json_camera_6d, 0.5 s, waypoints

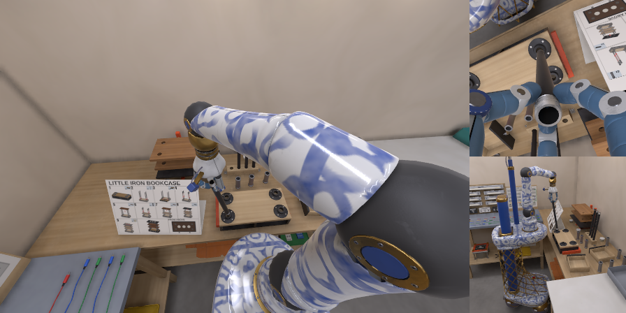R -72 95 520, 0 70 71, -66 -54 53, 14, tips 0 -15 145, 12 7 144, -14 8 145. Base. Head -6 46. Camera 1609, 0 -70 -72
{"arm": {"position": [-0.072, 0.095, 0.520], "rotation": [-0.755, 0.467, -0.460, -0.656, -0.540, 0.527], "gripper": 0.014, "thumb": [0.000, -0.015, 0.145], "index": [0.012, 0.007, 0.144], "middle": [-0.014, 0.008, 0.145]}, "base": [0.000, 0.000, 0.000], "head": [-0.100, 0.798]}

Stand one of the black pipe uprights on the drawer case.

{"arm": {"position": [-0.070, 0.101, 0.523], "rotation": [-0.755, 0.469, -0.458, -0.656, -0.541, 0.527], "gripper": 0.026, "thumb": [-0.002, 0.015, 0.125], "index": [-0.018, -0.016, 0.117], "middle": [0.022, -0.013, 0.112]}, "base": [0.000, 0.000, -0.001], "head": [-0.101, 0.797]}
